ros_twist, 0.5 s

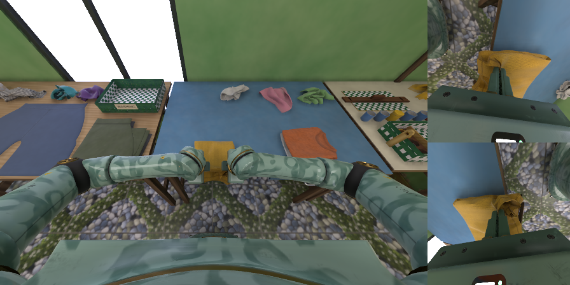R 390 -65 837, 36 8 -93, -93 2 -36, 2. L 392 52 831, 37 -7 -93, 93 1 37, 3. Base. Head 0 54. Camera 137 0 1369, 58 0 -81, 0 -100 0

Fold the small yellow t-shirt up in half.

right_twist: {linear: {x: -0.046, y: 0.000, z: -0.029}, angular: {x: 0.00, y: -0.45, z: -0.01}}
right_gripper: {position: 0.000}
left_twist: {linear: {x: -0.040, y: 0.000, z: -0.023}, angular: {x: 0.00, y: -0.46, z: 0.02}}
left_gripper: {position: 0.000}
cmd_vel: {linear: {x: 0.000, y: 0.000}, angular: {z: 0.000}}
head: {pan: 0.00, tilt: 0.00}
